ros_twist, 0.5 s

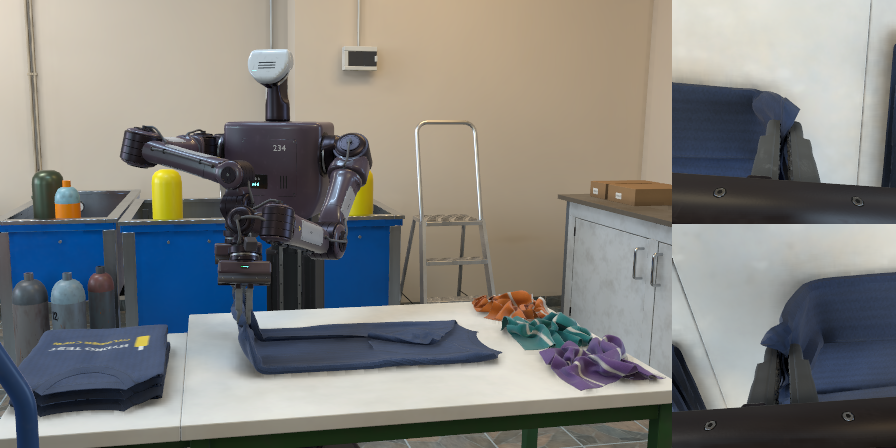R 455 35 915, 12 5 -99, -41 91 0, 8. L 641 120 914, 36 11 -93, 41 -91 5, 6. Base. Camera 2003 661 1349, -96 -24 -16, -24 97 0

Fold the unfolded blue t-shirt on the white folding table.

right_twist: {linear: {x: 0.001, y: -0.003, z: -0.001}, angular: {x: 0.00, y: 0.00, z: 0.00}}
right_gripper: {position: 0.007}
left_twist: {linear: {x: 0.001, y: -0.003, z: 0.001}, angular: {x: 0.00, y: 0.00, z: 0.00}}
left_gripper: {position: 0.006}
cmd_vel: {linear: {x: -0.002, y: 0.005}, angular: {z: 0.000}}
